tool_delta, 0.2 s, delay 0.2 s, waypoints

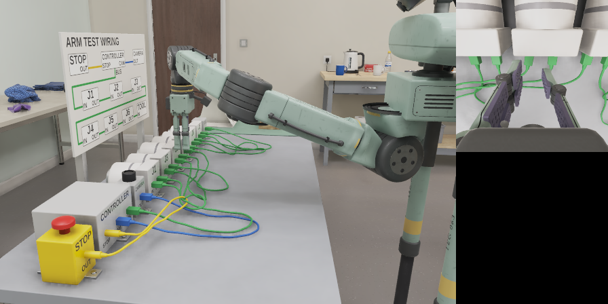R -133 300 1135, -1 100 0, 15 0 99, 30. Base. Camera 398, 0 28 96, 100 0 0

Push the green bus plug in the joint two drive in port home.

R500500520500500500500 B500500500
